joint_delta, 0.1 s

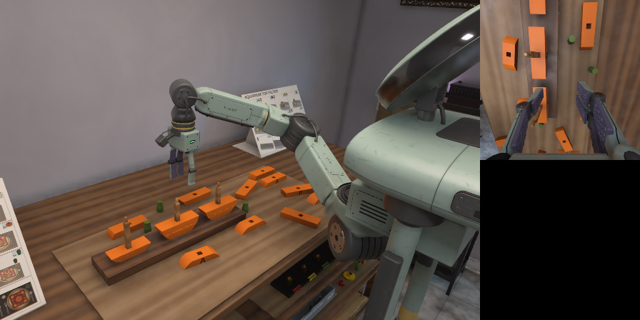R joints 33 109 -73 88 -70 107 -28, 720 128 176, -1 0 -100, 100 -1 -1, 58. Torso joints 589. Base. Camera -35 686 654, 63 -66 -41, -71 -71 6

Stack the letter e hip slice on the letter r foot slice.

R532479466457460481404500 B500500500
